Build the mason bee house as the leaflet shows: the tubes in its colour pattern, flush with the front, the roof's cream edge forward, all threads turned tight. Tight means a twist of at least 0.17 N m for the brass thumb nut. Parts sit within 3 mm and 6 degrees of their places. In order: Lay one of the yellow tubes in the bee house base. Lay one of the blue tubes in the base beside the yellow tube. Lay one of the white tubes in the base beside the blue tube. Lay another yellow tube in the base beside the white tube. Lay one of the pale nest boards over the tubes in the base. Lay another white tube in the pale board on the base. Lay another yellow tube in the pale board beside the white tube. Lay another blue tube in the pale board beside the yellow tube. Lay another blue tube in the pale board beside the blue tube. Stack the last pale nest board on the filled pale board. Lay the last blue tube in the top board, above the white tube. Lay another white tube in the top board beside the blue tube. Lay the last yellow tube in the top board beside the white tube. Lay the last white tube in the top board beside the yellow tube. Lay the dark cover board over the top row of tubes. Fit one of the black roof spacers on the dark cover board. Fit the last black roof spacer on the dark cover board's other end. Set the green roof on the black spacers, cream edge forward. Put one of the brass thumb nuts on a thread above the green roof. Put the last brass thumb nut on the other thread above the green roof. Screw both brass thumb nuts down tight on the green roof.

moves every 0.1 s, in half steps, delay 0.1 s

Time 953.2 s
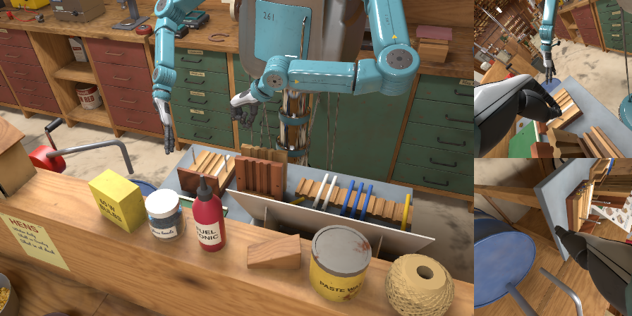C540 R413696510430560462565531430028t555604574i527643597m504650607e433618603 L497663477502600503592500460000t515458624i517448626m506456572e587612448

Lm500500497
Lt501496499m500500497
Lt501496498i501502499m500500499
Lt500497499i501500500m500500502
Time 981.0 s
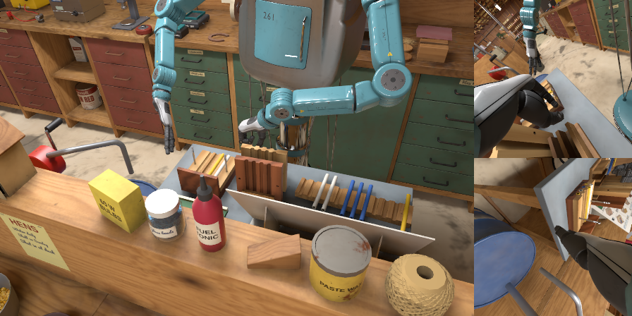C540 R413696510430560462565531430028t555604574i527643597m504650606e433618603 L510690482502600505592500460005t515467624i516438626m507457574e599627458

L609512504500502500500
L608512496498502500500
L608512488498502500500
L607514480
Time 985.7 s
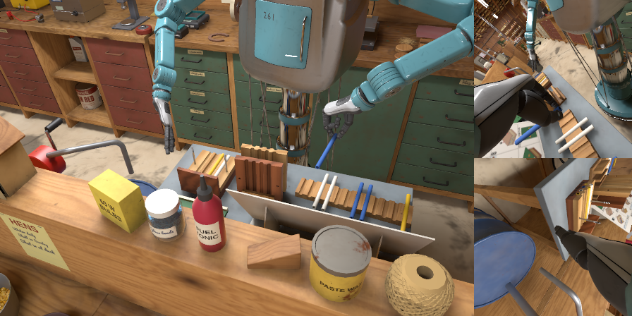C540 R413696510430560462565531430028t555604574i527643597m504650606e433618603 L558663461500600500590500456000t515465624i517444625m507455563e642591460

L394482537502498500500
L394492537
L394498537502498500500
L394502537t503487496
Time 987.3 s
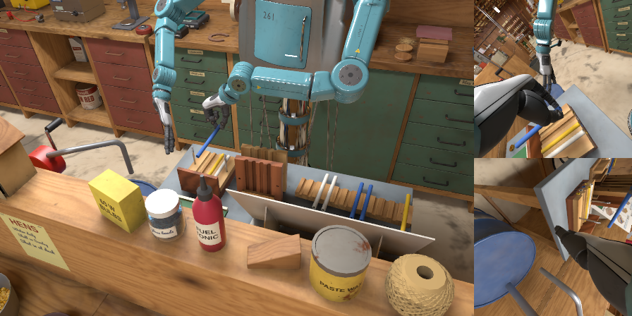C540 R413696510430560462565531430028t555604574i527643597m504650606e433618603 L475678491502600503591499460000t516465624i517443625m507455563e565627464

L494570501
L500544498
L502522498
hold
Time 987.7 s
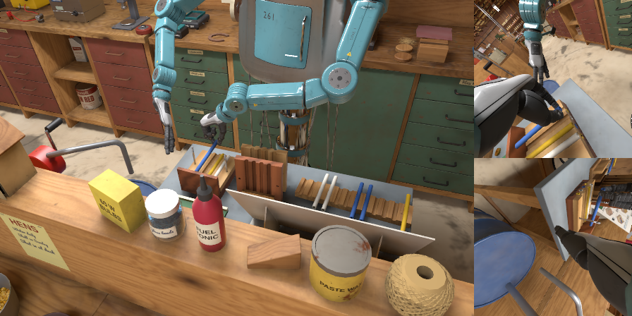C540 R413696510430560462565531430028t555604574i527643597m504650606e433618603 L474691491501600503592500460000t516465624i517443625m507455563e564630468

hold
hold
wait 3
L497510493502500498500
L494518489507500497500
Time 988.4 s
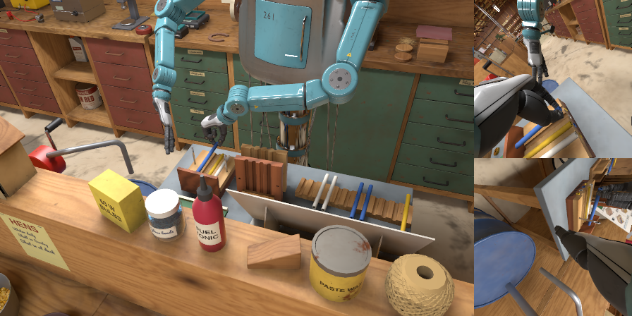C540 R413696510430560462565531430028t555604574i527643597m504650606e433618603 L474691491501600503592500460000t516465624i517443625m507455563e564630468

L493522491507500497500
L495524493504500499500
L499522496
L500518498
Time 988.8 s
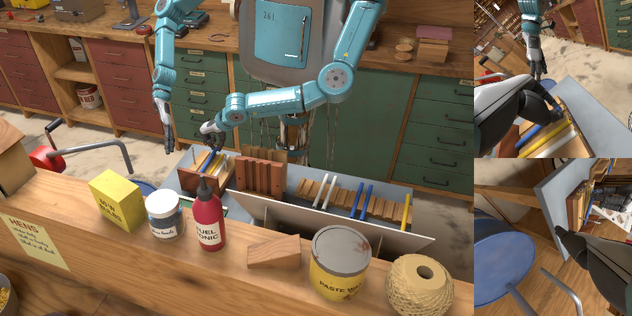C540 R413696510430560462565531430028t555604574i527643597m504650606e433618603 L473696489503600507592500460000t516465624i517443625m507455563e561630470

L500512500
hold
L500500500
hold
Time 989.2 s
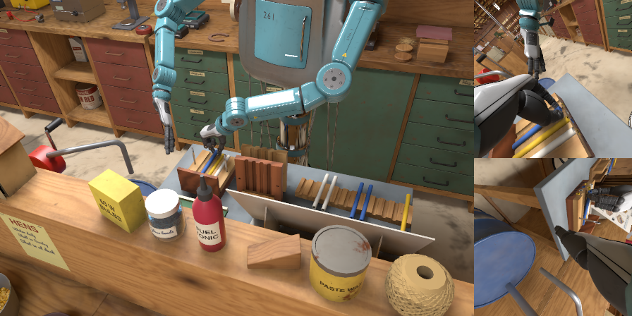C540 R413696510430560462565531430028t555604574i527643597m504650606e433618603 L473698489503600507592500460000t516465624i517443625m507455563e561631471

Rm500499500 Lt501490497i501508498
Rm500503496 Lt500497499i500503499
Lt500501500i500500499
Lt500502500i500499499
Lt500502500i500498500
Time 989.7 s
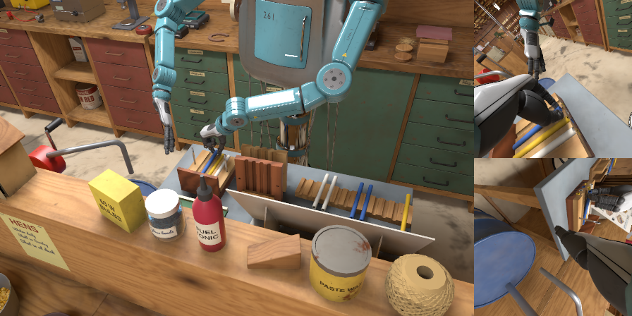C540 R413696510430560462565531430027t555604574i527643597m504649607e433618603 L473698489503600507592500460002t516466625i516442625m507455563e561631471

Lt500502500i500498500
Lt500503500i500497500
Lt500502500m500500502
Li499498500m500503504
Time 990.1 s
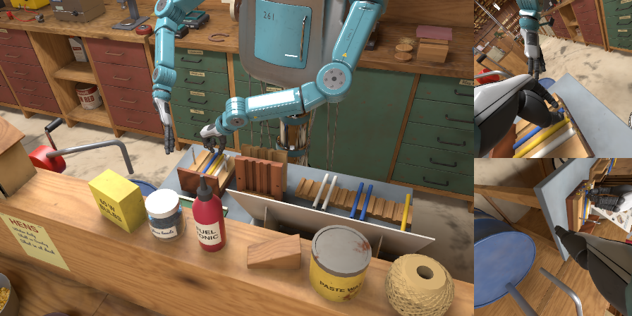C540 R413696510430560462565531430028t555604574i527643597m504650607e433618603 L473698489503600507592500460006t516468624i516440625m507455563e561631471

L500500500500500498500
Lm500501503
hold
Lm500500502
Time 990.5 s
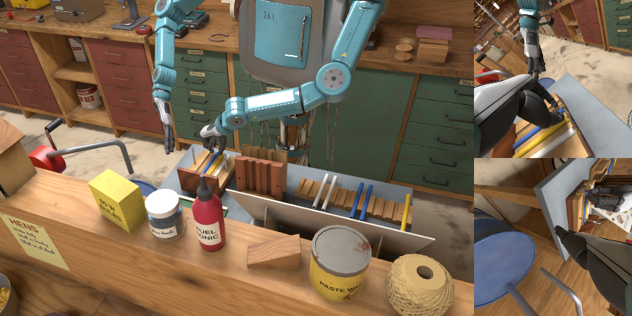C540 R413696510430560462565531430028t555604574i527643597m504650606e433618603 L473698489504600507592500460006t516469624i515438625m507458568e561631471

L500498500t499499500i500499500m499499507
L500482500t500495499i501503499m499499506
L504462499t500491498i501507498m500498501
L528452491t500489497i501510497m500500497
L556452481500500502500t499502501i499497501m500500502
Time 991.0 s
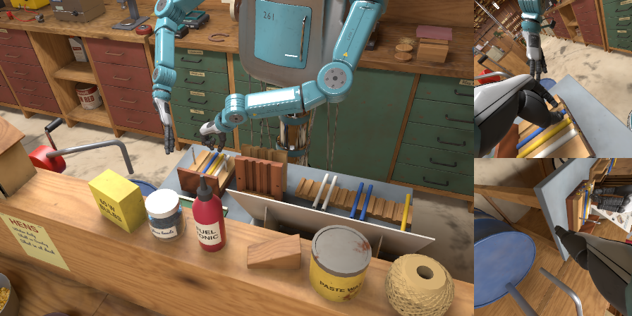C540 R413696510430560462565531430028t555604574i527643597m504650606e433618603 L474693489504600507592500460000t516463623i516442624m506456572e564629467

L584474472t499506502i499495502m500500502
L601498466500502500500e598494462
L605512465498502500500m500499501e601490468
L605514465m500500501
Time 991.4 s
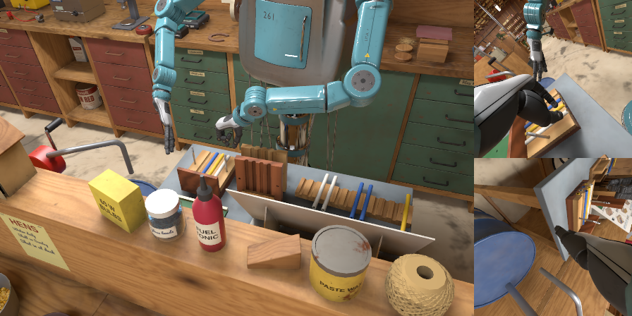C540 R413696510430560462565531430028t555604574i527643597m504650606e433618603 L492689482502600506591500459004t515467625i516439625m506457573e585628459

L606514463498502500500
L608512463
L607512465
L607512465500502500500
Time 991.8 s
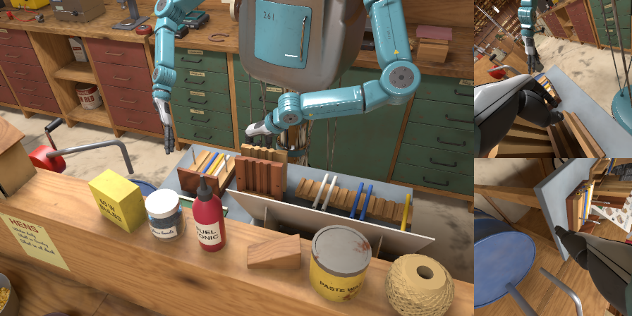C540 R413696510430560462565531430028t555604574i527643597m504650606e433618603 L515691475502600504591500459005t515467625i515439625m506457574e606624457

L606514463498502500500
L606514463
L605512465498500502500
L605512465498502502500
